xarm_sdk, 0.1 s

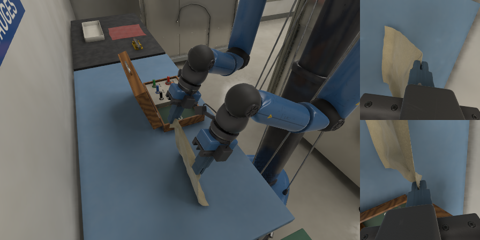R 501 -67 209, 41 -5 -91, 90 -10 42, 2. L 526 140 210, 41 -4 -91, 90 -10 42, 2. Base. Camera 716 393 691, -34 -64 -69, -88 48 -1
right.set_servo_cartesian([500.5, -66.8, 209.0, 155.3, 0.3, 83.6])
right.set_gripper_position(17)
left.set_servo_cartesian([526.0, 140.4, 209.8, 155.5, 0.0, 83.9])
left.set_gripper_position(16)
base.move(0.0, 0.0, 0.0)

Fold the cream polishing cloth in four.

right.set_servo_cartesian([538.5, -71.2, 189.9, 156.9, 0.2, 83.6])
right.set_gripper_position(10)
left.set_servo_cartesian([562.6, 135.6, 190.6, 157.1, -0.1, 83.9])
left.set_gripper_position(8)
base.move(-0.1, -0.2, 0.0)
